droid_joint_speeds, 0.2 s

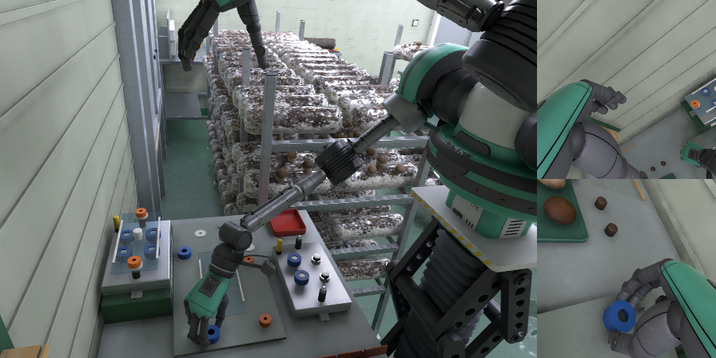R joints 42 7 -50 47 52 -41 -25, 569 -15 26, 1 1 -100, 71 71 1, 34, tips 15 21 124, 24 70 125, 6 70 125, -10 40 66, -21 39 60. L joints 121 5 -85 61 -98 91 -124, 533 -50 605, 0 0 -100, -100 0 0, 96, tips 15 12 123, 21 -106 124, 4 -106 125, -13 -107 122, -28 -104 102. Torso joints 448. Base. Camera 603 526 720, -22 -85 -48, -97 22 6

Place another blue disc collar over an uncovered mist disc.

[0.00, 0.00, 0.00, 0.00, 0.00, 0.00, 0.00, 0.83, 0.004, 0.060, -0.010, 0.000, -0.020, -0.004, 0.000, -0.030, -0.009, 0.001, -0.001, -0.015, -0.002, 0.000, -0.015, 0.00, 0.00, 0.00, 0.00, 0.00, 0.00, 0.00, 0.00, 0.000, 0.000, 0.000, 0.000, 0.000, 0.000, 0.000, 0.000, 0.000, 0.000, 0.000, 0.000, 0.000, 0.000, 0.000, 0.000, 0.000, 0.000, 0.00]
